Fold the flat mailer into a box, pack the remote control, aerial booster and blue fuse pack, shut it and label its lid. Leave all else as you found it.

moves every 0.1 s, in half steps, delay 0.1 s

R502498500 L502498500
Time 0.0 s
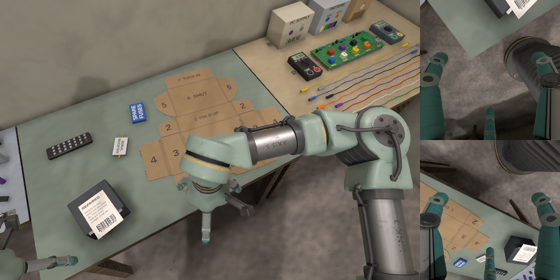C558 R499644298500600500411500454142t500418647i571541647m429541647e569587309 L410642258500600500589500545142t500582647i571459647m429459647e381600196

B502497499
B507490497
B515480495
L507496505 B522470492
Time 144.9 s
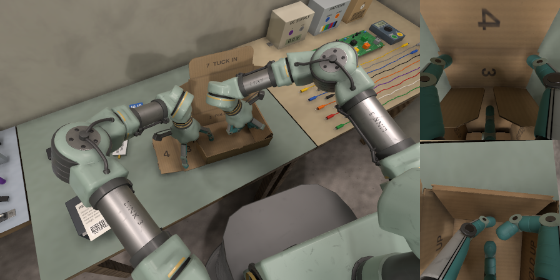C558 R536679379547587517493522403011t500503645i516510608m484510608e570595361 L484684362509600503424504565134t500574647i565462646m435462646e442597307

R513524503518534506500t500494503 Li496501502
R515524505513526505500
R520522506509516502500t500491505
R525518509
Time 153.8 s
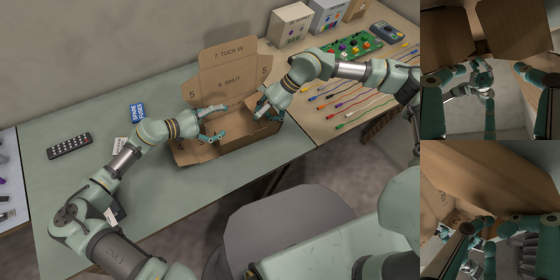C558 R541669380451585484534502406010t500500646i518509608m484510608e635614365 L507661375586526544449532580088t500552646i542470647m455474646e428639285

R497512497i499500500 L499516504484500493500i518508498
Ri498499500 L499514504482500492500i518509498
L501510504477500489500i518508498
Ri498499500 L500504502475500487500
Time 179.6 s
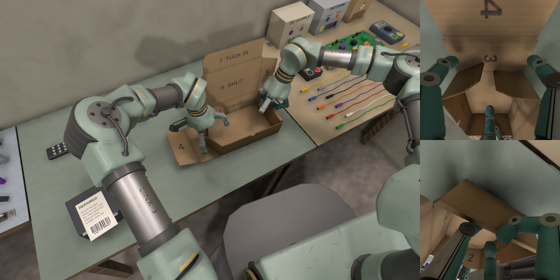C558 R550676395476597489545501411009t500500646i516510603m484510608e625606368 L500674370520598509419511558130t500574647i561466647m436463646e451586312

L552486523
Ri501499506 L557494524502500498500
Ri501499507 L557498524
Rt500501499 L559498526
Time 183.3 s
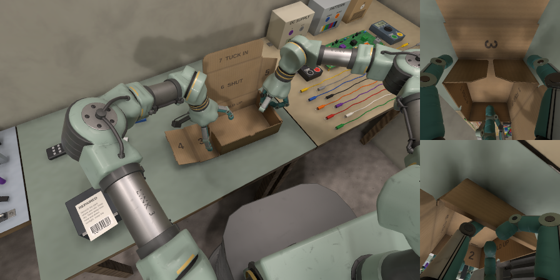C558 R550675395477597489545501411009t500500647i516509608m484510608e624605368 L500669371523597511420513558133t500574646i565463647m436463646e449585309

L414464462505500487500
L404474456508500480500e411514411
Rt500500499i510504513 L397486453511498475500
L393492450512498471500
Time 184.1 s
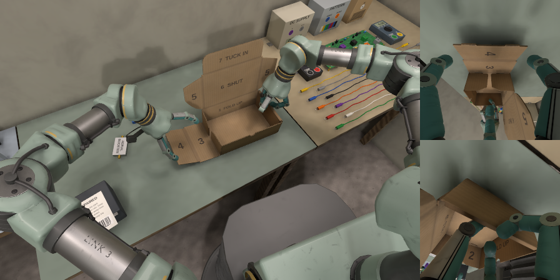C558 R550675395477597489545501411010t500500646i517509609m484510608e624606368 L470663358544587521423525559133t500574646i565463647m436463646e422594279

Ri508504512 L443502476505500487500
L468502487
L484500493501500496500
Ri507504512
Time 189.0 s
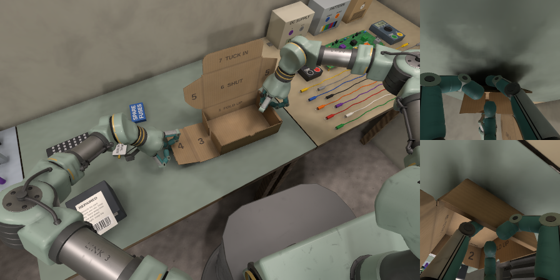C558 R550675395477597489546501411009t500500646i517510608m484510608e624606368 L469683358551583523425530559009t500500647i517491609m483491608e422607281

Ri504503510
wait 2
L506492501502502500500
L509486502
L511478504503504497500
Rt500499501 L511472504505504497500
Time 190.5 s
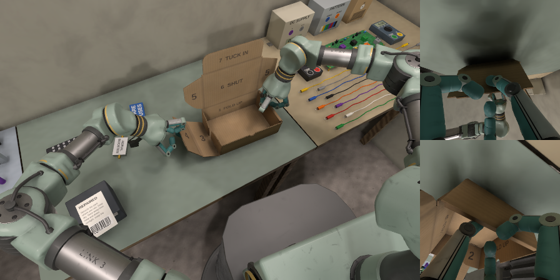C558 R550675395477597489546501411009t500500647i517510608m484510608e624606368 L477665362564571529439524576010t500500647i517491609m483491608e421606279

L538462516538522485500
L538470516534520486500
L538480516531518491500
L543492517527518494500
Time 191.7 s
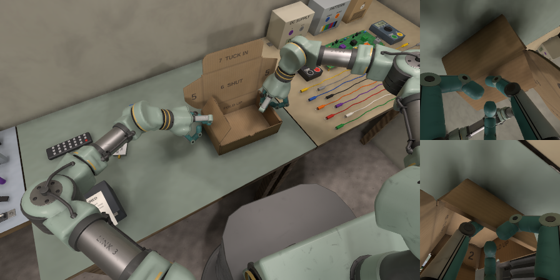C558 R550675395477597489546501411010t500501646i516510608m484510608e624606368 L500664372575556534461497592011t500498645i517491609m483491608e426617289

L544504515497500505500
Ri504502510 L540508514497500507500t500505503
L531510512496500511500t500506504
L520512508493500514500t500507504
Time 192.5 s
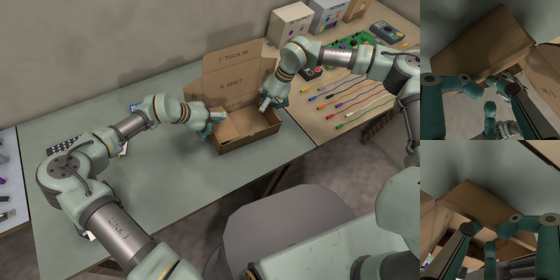C558 R550675395477597490546501411009t500500647i516509608m484510608e624606368 L508667375568567530462497592010t500501647i517491609m483491608e433610299

L507514503481498543500
L507512503480498548500t500502501
L505512503478500550500
Ri505502510 L505512503478500550500t500501501
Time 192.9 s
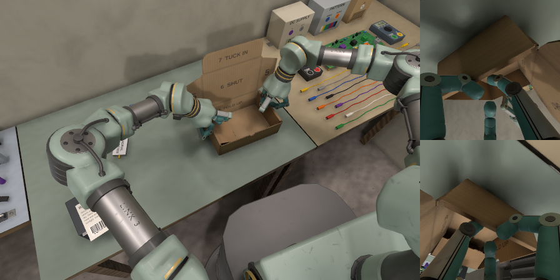C558 R550675395477597489546501411009t500500647i516510608m484510608e624606368 L508670376548585522462498592011t500503648i517491609m483491608e444595308

L502512502476500550500t500500501
L502512502478500550500
L502512500478500550500t500499500
L502514500480500548500
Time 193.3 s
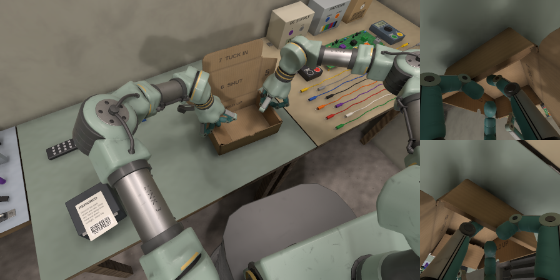C558 R550675395477597489546501411009t500500647i517509608m484510608e624606368 L508672376524596511462499593011t500502648i517491609m483491608e459586316

L502518500482500539500i500500499
L500524498486500530500t500500499
L500520498
Rt500501499i505503510 Lt500500499e515516511
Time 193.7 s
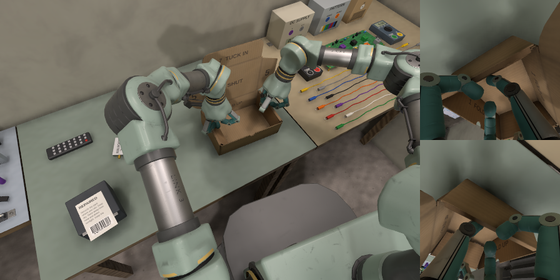C558 R550675395477597489546501411009t500500647i517509608m484510608e624606368 L508674376507600503462500593010t500501647i517491607m483491608e469583321

Li499500501
hold
Lt500499500i499500502
hold
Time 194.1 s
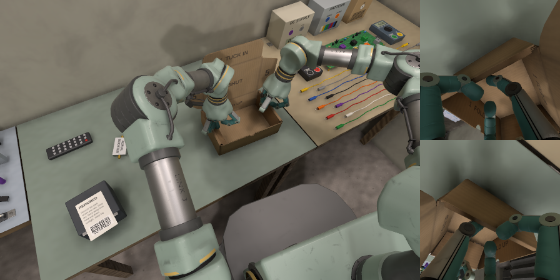C558 R550675395477597489546501411009t500501646i516509608m484510608e624606368 L507675376504600502462500593010t500501647i517490607m483491608e471584322

L500512498499500504500
R499516496498504500500t500500501 L500514498493500514500i498500503e524520515
L500516498489500525500e544526525
L497518497485500532500e557530528
R499518496 L499516496485498536500t500499499i498501503e564532529
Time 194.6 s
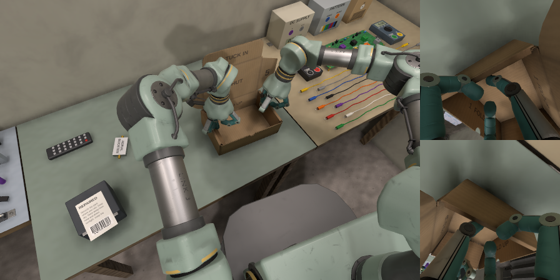C558 R550675395476597490545501411009t500500647i517510608m484510608e624606368 L507675376495600498462500593010t500500647i517490608m483491608e477585324

L499510496485492536500e565532526
Rt500500499 L502504498489484535500e565534525
L503498497491476535500i498500500e564536523
L503498497497468533500t500499500i498500500e560536520
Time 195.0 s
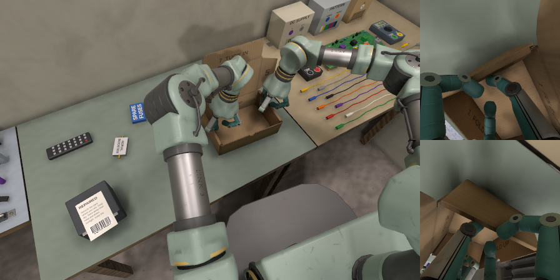C558 R550675395476597489544501410010t500501647i517510608m484510608e624606368 L507676376476597490458499591009t500500646i517491611m483491608e487589328

L503500495501462533500e549540516
Rt500499501 L503502495507458529500i501500498e538542514
L503506495508456529500e534550513
Rt500498501i505502510 L503508495510458526500e527554512
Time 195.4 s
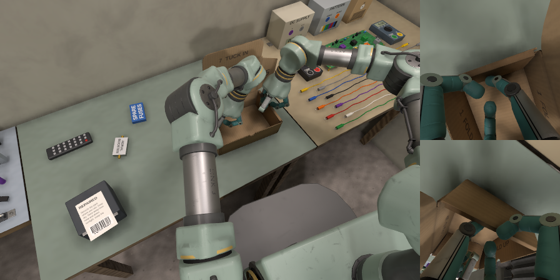C558 R550675395476597489544501410010t500501646i517510608m484510608e624606368 L507676375462591484442490581009t500499646i516491610m483491608e494595330

L503510495510458525500e526552508
L503512495513460520500t500501501e525546511
L503516497516458517500
L504520499519460512500t500502501
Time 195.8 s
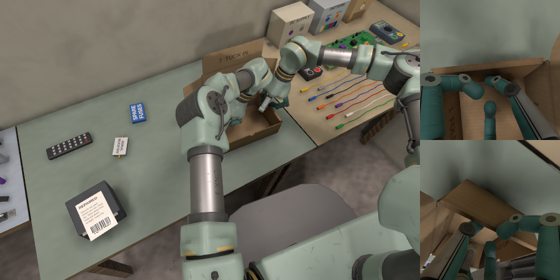C558 R550675395476597489544501410009t500500646i517510608m484510608e624606368 L508677375455587480427477565010t500498646i516491609m483491608e498601332

L504522501518466508500
L504522501513476505500t500503502
L502520502t500504502
L500518500
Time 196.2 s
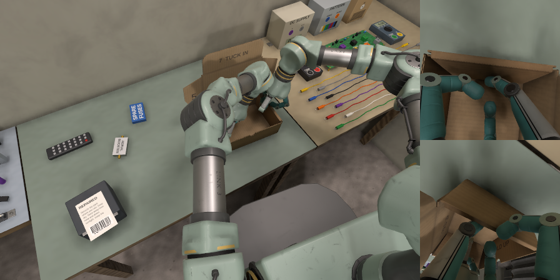C558 R550675395476597490544501410009t500500647i517510608m484510608e624606368 L509680375454586479419469550010t500498646i516491609m483491608e499604332

Ri504502510 L500516498
L497514497
L493510495t500504502
L489506494
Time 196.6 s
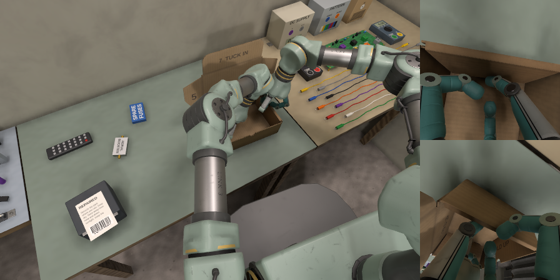C558 R550675395476597490544501410009t500500647i517510608m484510608e624606368 L509682375454586480418468547010t500499646i516491609m483491608e500606332

L484504493
L481502490
L477500489t500506503
L477498487t500508504
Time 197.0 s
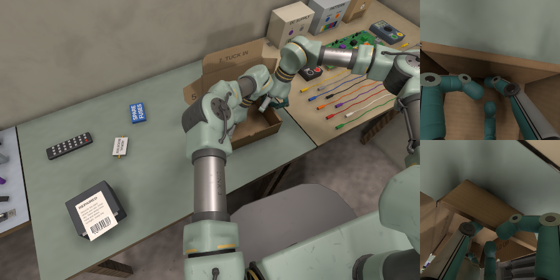C558 R550675395476597489545501410009t500500647i517510608m484510608e624606368 L508683375454587480418467547012t500496644i516491609m483491608e498606332

L475498487t500510505
Rt500500501 L477496487
L475494489t500512507
L475494489
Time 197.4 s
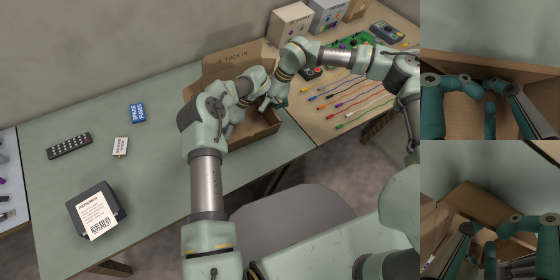C558 R549675395476597489545501411009t500500647i517510608m484510608e624606368 L507682374454587480418468548014t500493642i516491609m483491608e495605332

L477494489t500514508
L477494489t500516509
L475494489t500517509
Rt500500499 L473494488t500518509
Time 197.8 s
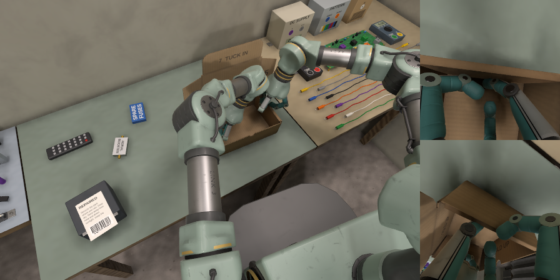C558 R549675395476597489545501411010t500499648i516510608m484510608e624606368 L505681373454587480418468548013t500494643i516491609m483491608e494604332

Ri505502510 L473494488t500519509
L473494490t500519508
Ri505502510 Lt500519508
L480496492t500518507
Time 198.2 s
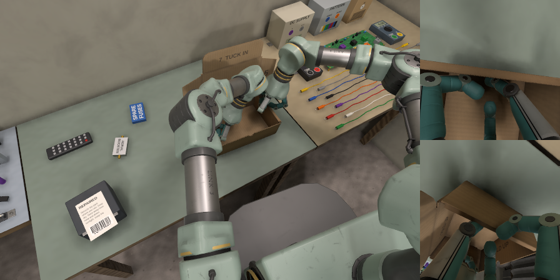C558 R549675395476597489546501411009t500500646i516510609m484510608e623606368 L504680373454587480419468548010t500499647i516491609m483491608e492602331

hold
Ri506502510 L482504494t500516505
L487510497
L489518498
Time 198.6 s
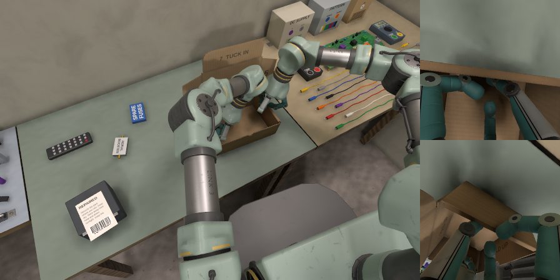C558 R548675395477597489546501411009t500500647i516509609m484510608e623605368 L504680372454586480419468549010t500501648i516491609m483491608e492602331

Ri506502509 L492522500
Rt500501500 L494520499t500513504
Lt500511504
Ri507502509 Lt500510503
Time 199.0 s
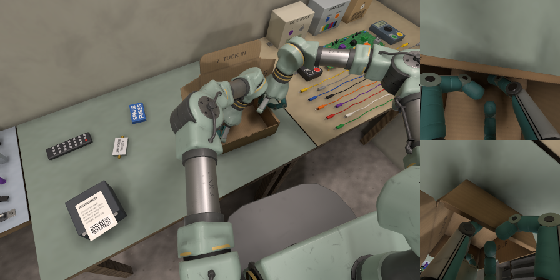C558 R548675394477597489546501411009t500500647i516509609m484510608e623606368 L504683373454586480419467548012t500505649i516491609m483491608e494605332

hold
Lt500508503
Lt500508503
hold
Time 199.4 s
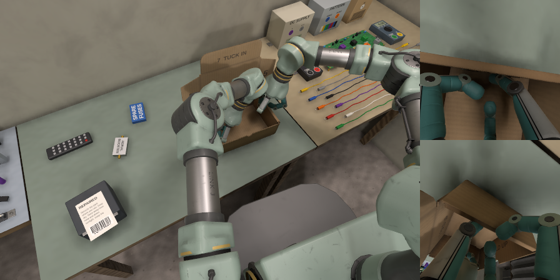C558 R548675394477597489546501411009t500500647i516510609m484510608e623606368 L504683373454586480419467548013t500506649i516491609m483491608e494605332

R511518502i508502509 L493500497t500506502
R506518499 L500494500
R501518496i508502508 L505486503498500498500t500505502
R497516495 L507478505495504497500t500501501
R495516495t500501499 L507472505493512495500t500499500
L504468501491516496500t500497499
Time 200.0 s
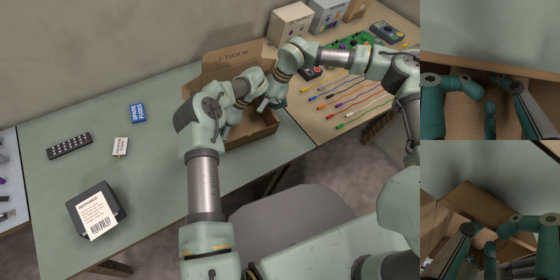C558 R548675394477597490545501411010t500500647i517510608m484510608e623606368 L505682374454586479419468549015t500509650i516491609m483491608e496604332

R497516495 L502466500490522494500t500493497
L500468498489524494500t500493497
Ri506501510 L500474500486528493500
L500482500482532492500
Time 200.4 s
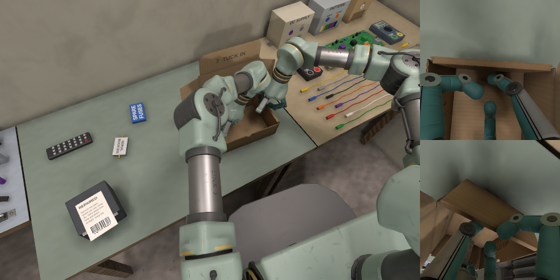C558 R547675394477597489544501410010t500501646i517510608m484510608e623606368 L506677374454586480424474559010t500502647i516491609m483491608e496600331

Rt500500501 L498488500479536490500
Ri505501510 L498494500479538490500
Rt500500501 L496496501479540490500
L498496500479542490500
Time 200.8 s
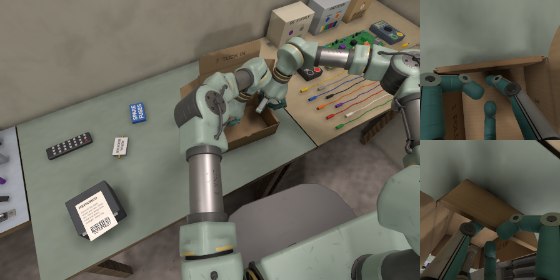C558 R547675394476597489544501410010t500500647i517510608m484510608e623606368 L506675374454586479436484575009t500500647i516491609m483491608e496599331

R501516496 L498494500479540490500
Rt500500499 L498494500479538490500
Ri505501511 L498496500482532492500
L498496500487526495500
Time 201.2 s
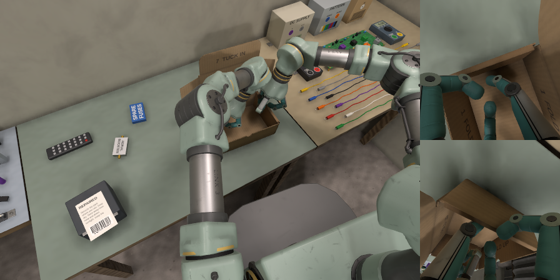C558 R547675394476597489544501410010t500500647i517510608m484510608e623606368 L506675375454586479453496588009t500500647i516491609m483491608e497598331

L498498500491516496500
Ri505502511
hold
Ri504502511 L498498498500502500500
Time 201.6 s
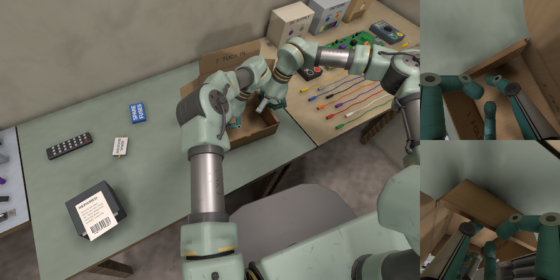C558 R547675394476597489544501410009t500500647i517509608m484510608e623606368 L505674375454586479461502592009t500500647i516491609m483491608e497598331

hold
hold
Rt500501500
hold
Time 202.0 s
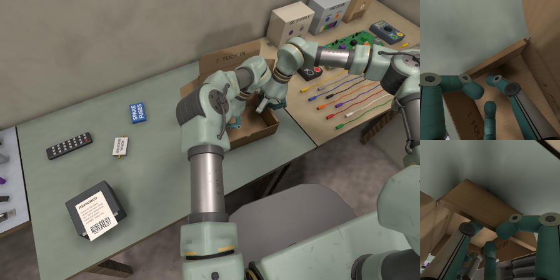C558 R547675394476597489544501410009t500500647i517509608m484510608e623606368 L505674375454586479462502592009t500500647i516491609m483491608e497598331

hold
L497500497
Ri505502511 L497500495
hold
L497498497
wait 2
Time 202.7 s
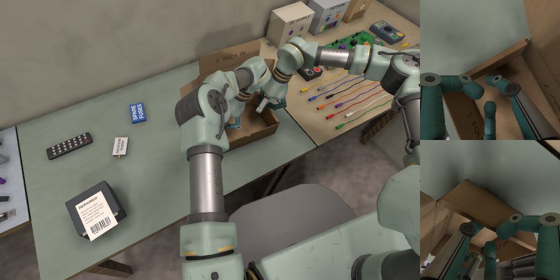C558 R547675394476597489544501410009t500500647i517509608m484510608e623606368 L505674375454586479462502592009t500500647i516491609m483491608e497598331

L489502498
Ri505503512 L483504498500502500500
L478508495
Rt500501499 L478508493
L484510493
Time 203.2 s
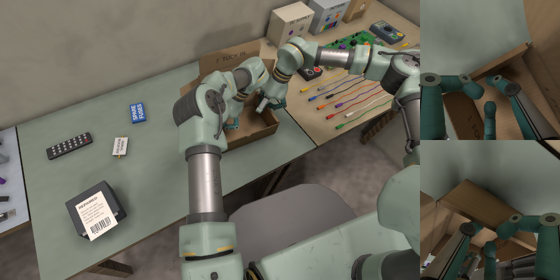C558 R547675394476597489544501410009t500500647i517510608m484510608e623606368 L503675374454586480462502593009t500500647i516491609m483491608e495598331

L490514494
L493520495
L493524495
L493526497
